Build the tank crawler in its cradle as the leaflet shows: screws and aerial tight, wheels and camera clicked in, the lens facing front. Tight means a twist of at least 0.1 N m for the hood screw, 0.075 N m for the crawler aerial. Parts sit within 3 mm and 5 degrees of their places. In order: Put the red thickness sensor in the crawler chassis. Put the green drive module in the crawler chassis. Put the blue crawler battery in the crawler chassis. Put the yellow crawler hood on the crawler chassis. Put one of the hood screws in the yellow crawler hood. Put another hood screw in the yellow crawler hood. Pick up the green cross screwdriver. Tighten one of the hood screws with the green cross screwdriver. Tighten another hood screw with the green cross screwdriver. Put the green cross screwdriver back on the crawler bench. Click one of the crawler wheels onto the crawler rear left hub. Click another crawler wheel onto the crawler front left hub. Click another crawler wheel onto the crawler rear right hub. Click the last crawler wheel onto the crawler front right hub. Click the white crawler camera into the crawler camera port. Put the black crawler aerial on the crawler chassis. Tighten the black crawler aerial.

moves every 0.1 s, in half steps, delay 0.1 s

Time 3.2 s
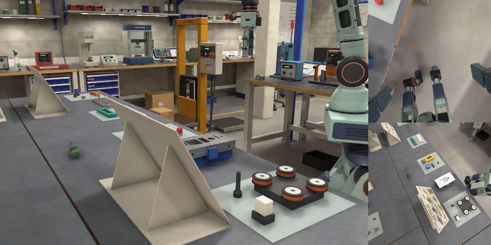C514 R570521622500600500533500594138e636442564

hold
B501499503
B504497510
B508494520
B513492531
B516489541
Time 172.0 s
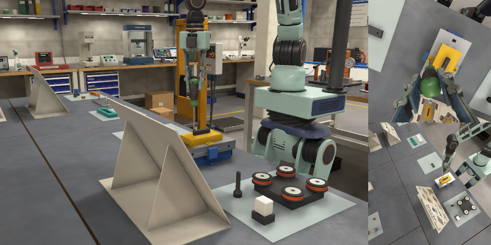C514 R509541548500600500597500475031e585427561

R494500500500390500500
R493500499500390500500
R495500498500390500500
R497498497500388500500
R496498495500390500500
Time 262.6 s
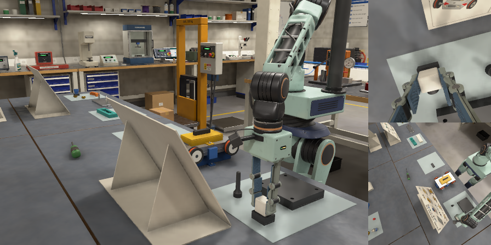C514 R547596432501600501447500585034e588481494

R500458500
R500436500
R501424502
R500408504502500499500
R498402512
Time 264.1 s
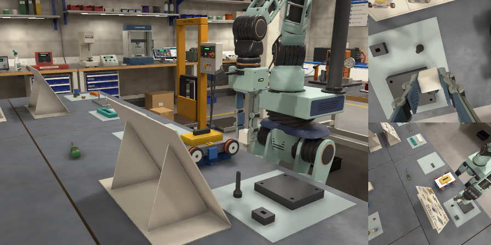C514 R542564475501600501446500584034e592442524

R488500605
R488500605
R488500605
R486498606
R486498606
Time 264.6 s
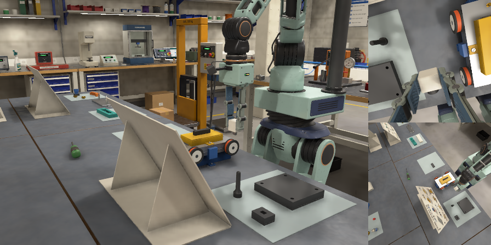C514 R539564504501600501446500584034e590433541

R488500605e499482548
R488500605e500486546
R489502602e496488543
R488510594e491492530
R489522583e485500511
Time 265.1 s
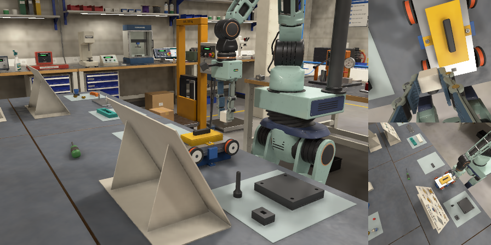C514 R536564533501600501446500584034e589428555

R494538557
R496550532
R497552514
R497544503
R501526502
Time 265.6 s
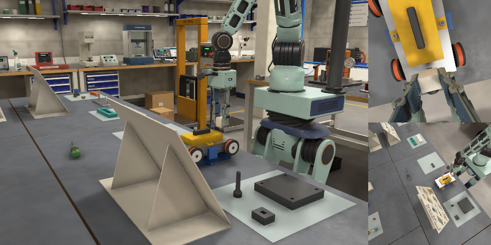C514 R534575547502600502446499584034e581431551

hold
hold
hold
R502506499
R504512498497502499500
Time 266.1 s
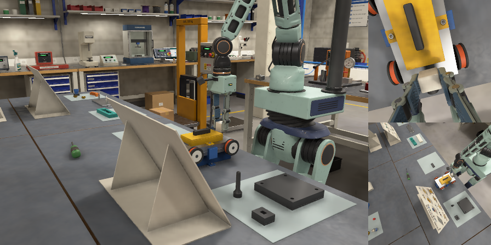C514 R534578547501600502446499584034e578432549

R502514499
R500512500
R502514499
R499518498
R499518498
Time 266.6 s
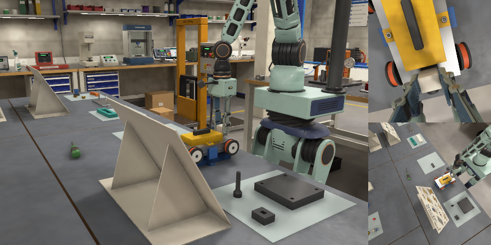C514 R535582547501600501447500585034e575434548

R499516498
R499516498
R499514498
R499506498
R499496498
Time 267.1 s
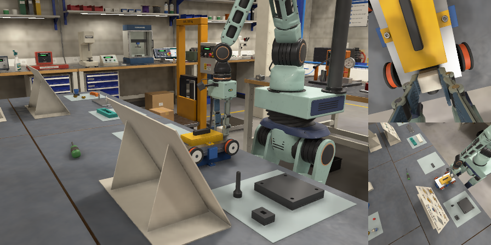C514 R535583547501600501447500585034e573435547

hold
R499494498
hold
hold
R499498498
R499500498500500500519
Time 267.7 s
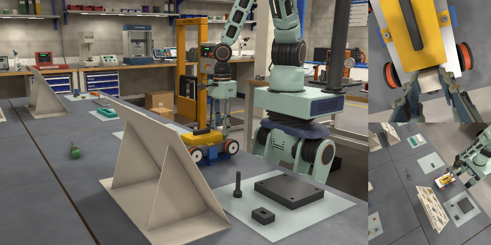C514 R535583547501600501447500585034e574435547

hold
hold
hold
hold
hold
R500496500
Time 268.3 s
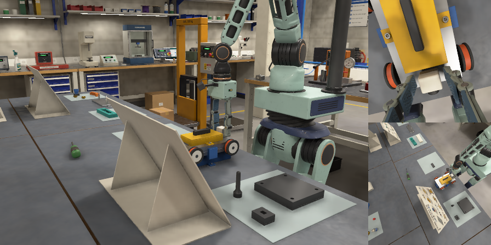C514 R535583547501600501447500585054e574435547

R500476500
R499452498500498500482
R502432488500492500500
R501428471500482500500
R502454443500466500500
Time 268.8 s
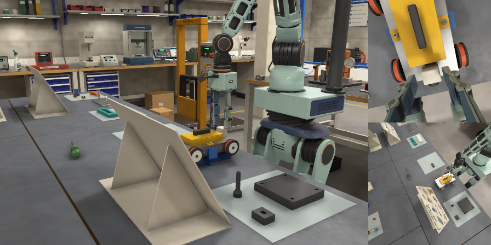C514 R535573546501600500445500583045e582430553

R504484416502450499500
R505502403502442499500e500512452
R505504398500440500500e498516449
R506504400497440499500
R504504401497440499500
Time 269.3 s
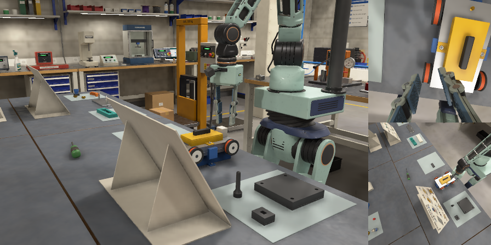C514 R536568524501600502414500551036e586431548

R504504401497442499500
R505504403497442499500
R505502403496442500500
R505502403496442500500
R504504401498440501500
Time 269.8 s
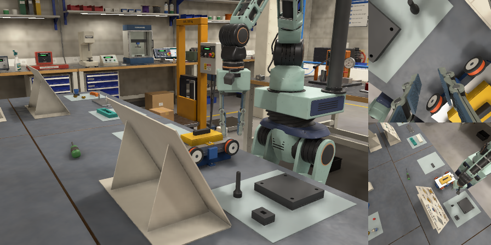C514 R537569497501600501400501496036e583436536

R505504403498442501500
R504504407497444499500e491530458
R503504414497448499500
R502514428498458501500
R501526445496468502500
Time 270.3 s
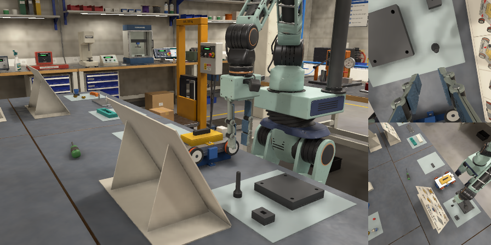C514 R538569471501600501417501444036e580445524

R500536470496482502500
R500538489498494501500
R501526497
R500508500
hold
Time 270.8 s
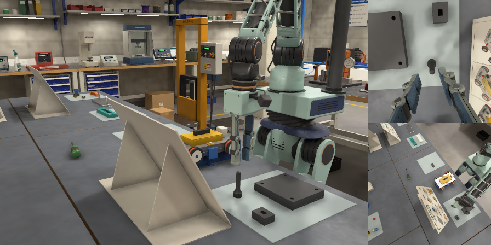C514 R538578463500600501427500432036e577452518

hold
R496520500
R491538499
R494544500499500498500
R497540499
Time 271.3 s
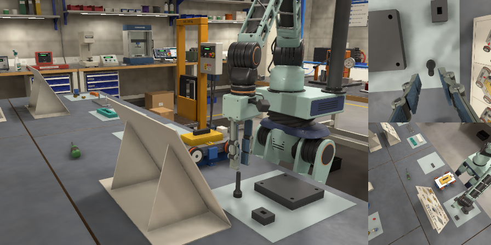C514 R537582463500600500427500432036e575454516

R498536501
R500532500
R501520502
R500506500
hold
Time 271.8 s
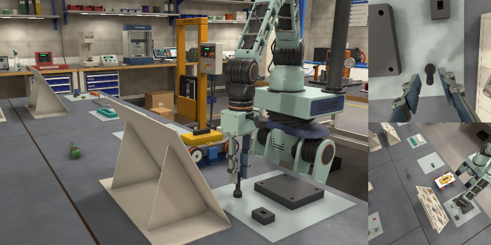C514 R537591463501600500427500432036e572458513

R500500500500500500464
hold
hold
hold
hold
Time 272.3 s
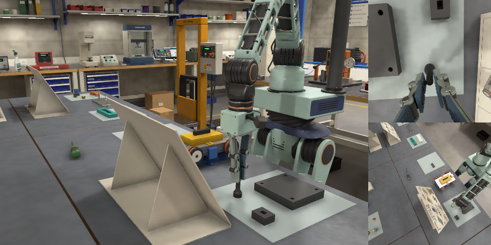C514 R537591463501600500427500432012e572458513

hold
hold
hold
R500476500
R500448500
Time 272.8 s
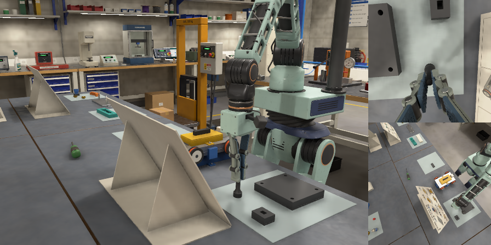C514 R537590463501600500427501432010e572458513

R500422500
R501408502e527458532
R497400503500496500500
R493402509500492500500
R477424533502476499500
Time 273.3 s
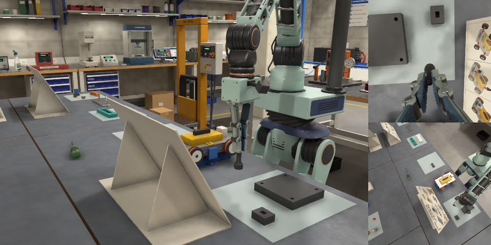C514 R537567463500600499428499431010e578448522

R461452557502456499500
R451478570500446500500
R447492574500442500500
R446500577502442499500
R447502576502442499500
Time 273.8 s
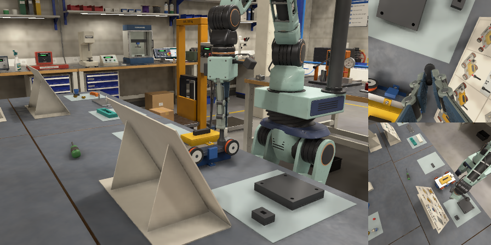C514 R525558480500600499466500406010e574440535

R449500576500440500500
R448500578500440500500e481490536
R448500578500442500500
R450500573501444502500
R459500558501454502500
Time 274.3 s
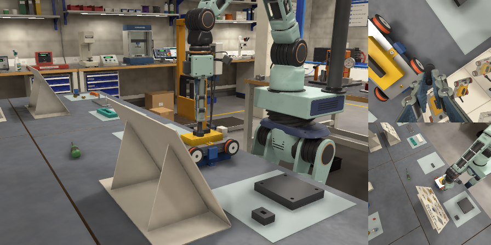C514 R511558502501600500521500402010e567438546

R470500543500466500500
R475500534500472500500
R477500533502474499500e473502539
R476502536502474499500e454506567
R473502539500472500500e446512583
